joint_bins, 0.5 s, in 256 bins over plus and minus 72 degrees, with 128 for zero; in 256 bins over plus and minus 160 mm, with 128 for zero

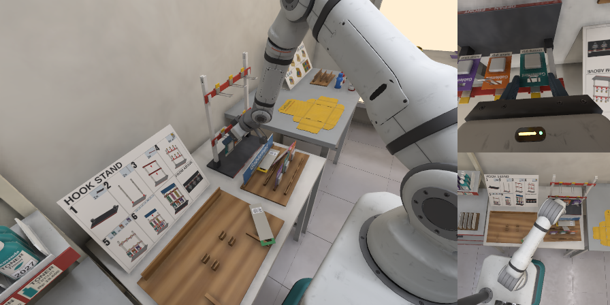R joints 24 55 104 -54 -26 25, 679 -195 880, 66 9 -74, -14 99 -1, 59. Torso joints 607. Base. Camera 155 319 1415, 56 -53 -64, -73 -68 -8

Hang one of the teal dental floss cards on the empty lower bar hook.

128 129 127 128 128 129 133 128 128 128 128
